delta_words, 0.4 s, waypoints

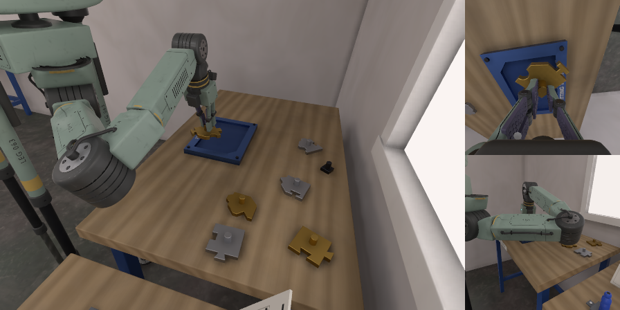R -65 365 696, 13 95 27, -90 0 44, 15. Base. Camera 461, 3 57 82, 100 -5 0

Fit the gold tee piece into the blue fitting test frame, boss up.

R right 9 up 1 away 40 ccw 28 close 15 B500500500
